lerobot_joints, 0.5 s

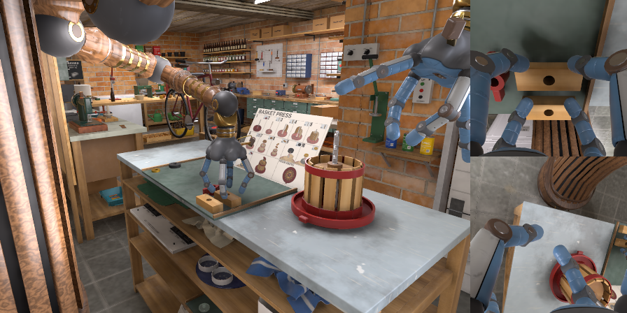R joints 83 111 -103 107 -52 90 138, 456 -497 328, -39 23 -89, 53 85 -1, 27, tips 0 -24 179, 146 0 158, 0 23 179, -146 0 157. L joints 34 80 -113 123 -111 77 45, 486 55 56, 0 0 -100, 67 -74 0, 77, tips 0 48 179, 49 0 179, 0 -49 179, -49 0 179. Torso joints 465. Base. Camera -117 -721 439, 61 74 -27, 77 -64 -2
{"right_j1.pos": 83.0, "right_j2.pos": 111.3, "right_j3.pos": -102.7, "right_j4.pos": 107.2, "right_j5.pos": -52.4, "right_j6.pos": 90.1, "right_j7.pos": 137.8, "right_grip.pos": 14, "right_thumb_x.pos": 0.0, "right_thumb_y.pos": -23.7, "right_thumb_z.pos": 178.6, "right_index_x.pos": 145.5, "right_index_y.pos": -0.1, "right_index_z.pos": 157.8, "right_middle_x.pos": 0.5, "right_middle_y.pos": 23.1, "right_middle_z.pos": 179.1, "right_ring_x.pos": -146.2, "right_ring_y.pos": 0.0, "right_ring_z.pos": 157.4, "left_j1.pos": 34.5, "left_j2.pos": 79.7, "left_j3.pos": -112.6, "left_j4.pos": 122.6, "left_j5.pos": -111.4, "left_j6.pos": 77.0, "left_j7.pos": 44.7, "left_grip.pos": 40, "left_thumb_x.pos": 0.0, "left_thumb_y.pos": 48.4, "left_thumb_z.pos": 179.0, "left_index_x.pos": 48.5, "left_index_y.pos": -0.2, "left_index_z.pos": 178.8, "left_middle_x.pos": 0.1, "left_middle_y.pos": -48.6, "left_middle_z.pos": 178.8, "left_ring_x.pos": -48.5, "left_ring_y.pos": 0.1, "left_ring_z.pos": 178.8, "t1.pos": 465.2, "forward.pos": 0.0, "left.pos": 0.0, "turn_left.pos": 0.0}

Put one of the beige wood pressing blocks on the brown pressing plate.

{"right_j1.pos": 83.0, "right_j2.pos": 111.3, "right_j3.pos": -102.7, "right_j4.pos": 107.2, "right_j5.pos": -52.4, "right_j6.pos": 90.1, "right_j7.pos": 137.7, "right_grip.pos": 14, "right_thumb_x.pos": 0.0, "right_thumb_y.pos": -23.2, "right_thumb_z.pos": 179.1, "right_index_x.pos": 144.7, "right_index_y.pos": -0.1, "right_index_z.pos": 158.2, "right_middle_x.pos": 0.4, "right_middle_y.pos": 23.2, "right_middle_z.pos": 179.1, "right_ring_x.pos": -146.2, "right_ring_y.pos": 0.0, "right_ring_z.pos": 157.6, "left_j1.pos": 34.1, "left_j2.pos": 78.1, "left_j3.pos": -114.8, "left_j4.pos": 120.9, "left_j5.pos": -113.8, "left_j6.pos": 75.6, "left_j7.pos": 44.5, "left_grip.pos": 35, "left_thumb_x.pos": 0.0, "left_thumb_y.pos": 43.2, "left_thumb_z.pos": 179.0, "left_index_x.pos": 43.5, "left_index_y.pos": -0.2, "left_index_z.pos": 178.8, "left_middle_x.pos": 0.1, "left_middle_y.pos": -43.6, "left_middle_z.pos": 178.8, "left_ring_x.pos": -43.5, "left_ring_y.pos": 0.1, "left_ring_z.pos": 178.8, "t1.pos": 465.3, "forward.pos": 0.0, "left.pos": 0.0, "turn_left.pos": 0.0}
